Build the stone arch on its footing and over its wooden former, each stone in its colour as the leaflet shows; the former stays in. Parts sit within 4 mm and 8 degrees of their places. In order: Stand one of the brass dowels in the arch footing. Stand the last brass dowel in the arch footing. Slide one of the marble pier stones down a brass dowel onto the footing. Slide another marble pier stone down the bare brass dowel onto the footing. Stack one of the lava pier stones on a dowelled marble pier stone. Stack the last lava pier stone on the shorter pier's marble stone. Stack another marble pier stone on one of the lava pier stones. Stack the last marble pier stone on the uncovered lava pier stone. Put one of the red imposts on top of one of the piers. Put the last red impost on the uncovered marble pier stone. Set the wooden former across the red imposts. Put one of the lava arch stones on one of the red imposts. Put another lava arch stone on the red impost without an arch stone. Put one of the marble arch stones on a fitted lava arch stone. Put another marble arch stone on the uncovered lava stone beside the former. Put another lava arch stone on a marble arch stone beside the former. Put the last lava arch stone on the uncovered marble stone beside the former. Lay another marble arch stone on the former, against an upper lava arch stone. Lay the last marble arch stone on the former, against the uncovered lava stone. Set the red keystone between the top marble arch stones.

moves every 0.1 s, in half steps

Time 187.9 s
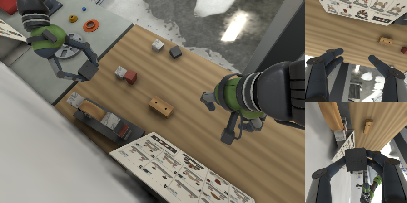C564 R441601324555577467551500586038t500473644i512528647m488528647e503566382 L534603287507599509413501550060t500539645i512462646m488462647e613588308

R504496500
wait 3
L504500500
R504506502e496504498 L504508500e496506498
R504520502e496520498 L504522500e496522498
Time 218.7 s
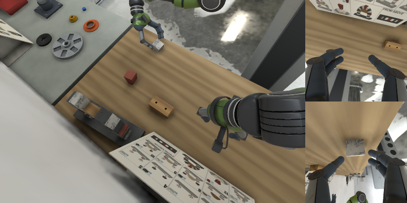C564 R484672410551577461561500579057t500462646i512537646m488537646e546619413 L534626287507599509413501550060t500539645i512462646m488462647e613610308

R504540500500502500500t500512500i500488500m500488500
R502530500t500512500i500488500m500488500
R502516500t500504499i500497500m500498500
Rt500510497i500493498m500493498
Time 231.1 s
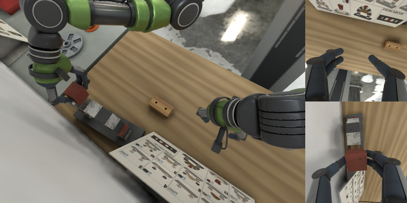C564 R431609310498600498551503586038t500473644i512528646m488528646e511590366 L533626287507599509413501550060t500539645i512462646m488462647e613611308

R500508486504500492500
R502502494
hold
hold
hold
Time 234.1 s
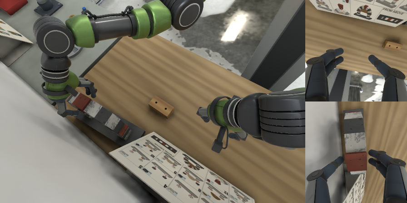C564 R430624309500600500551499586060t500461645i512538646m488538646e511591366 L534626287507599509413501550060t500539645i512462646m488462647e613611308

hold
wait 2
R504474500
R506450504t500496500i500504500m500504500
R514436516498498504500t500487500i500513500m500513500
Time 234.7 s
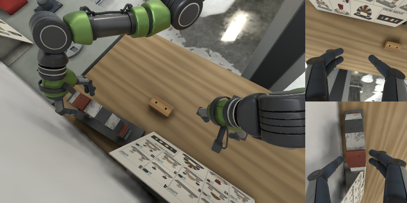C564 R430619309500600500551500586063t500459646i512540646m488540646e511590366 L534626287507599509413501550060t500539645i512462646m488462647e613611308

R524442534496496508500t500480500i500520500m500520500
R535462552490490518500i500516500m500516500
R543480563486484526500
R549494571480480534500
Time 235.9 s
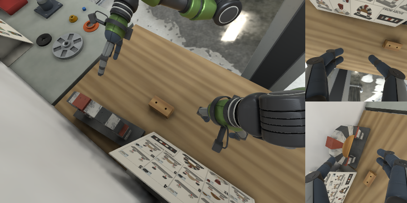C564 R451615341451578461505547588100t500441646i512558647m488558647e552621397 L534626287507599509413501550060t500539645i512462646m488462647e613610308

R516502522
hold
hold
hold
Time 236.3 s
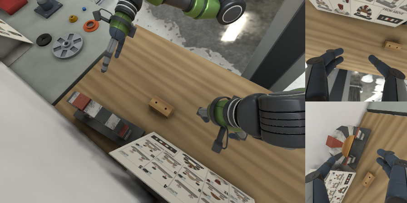C564 R452616343449576458502549587100t500441646i512558647m488558647e556622399 L534626287507599509413501550060t500539645i512462646m488462647e613610308

hold
hold
hold
hold
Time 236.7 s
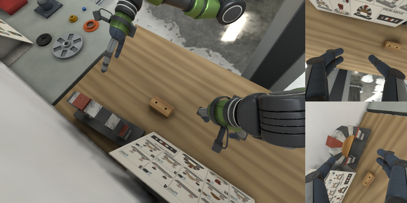C564 R452616343450576458502549587100t500441646i512558647m488558647e556622399 L534626287507599509413501550060t500539645i512462646m488462647e613610308

hold
hold
hold
hold
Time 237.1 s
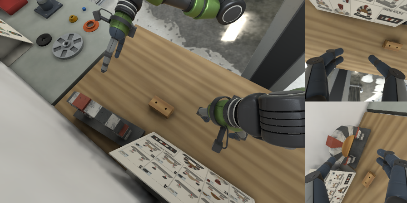C564 R452616343450576458502549587100t500441646i512558647m488558647e556622399 L534626287507599509413501550060t500539645i512462646m488462647e613610308

done
